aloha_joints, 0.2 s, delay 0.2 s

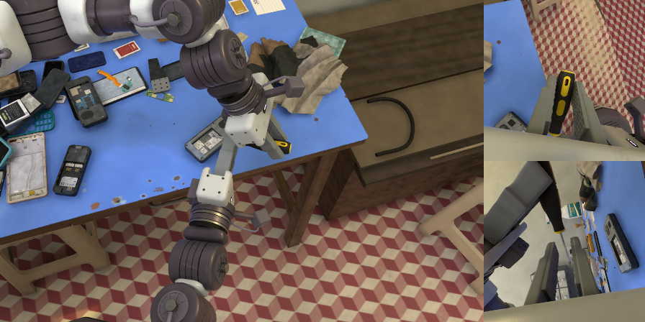R joints 27 -9 -56 68 -6 1 -75, 534 312 108, 50 87 0, 4 -2 -100, 20. L joints 56 49 -47 92 -74 -23 -94, 610 272 106, 44 -25 -86, -50 -87 0, 23. Torso joints 698. Camera 413 -76 752, 17 46 -87, 95 -30 2
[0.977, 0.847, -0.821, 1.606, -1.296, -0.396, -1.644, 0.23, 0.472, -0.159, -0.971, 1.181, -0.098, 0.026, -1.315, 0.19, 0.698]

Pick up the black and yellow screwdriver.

[0.978, 0.847, -0.821, 1.609, -1.298, -0.396, -1.640, 0.00, 0.554, -0.196, -1.059, 1.072, -0.032, 0.065, -1.237, 0.19, 0.698]
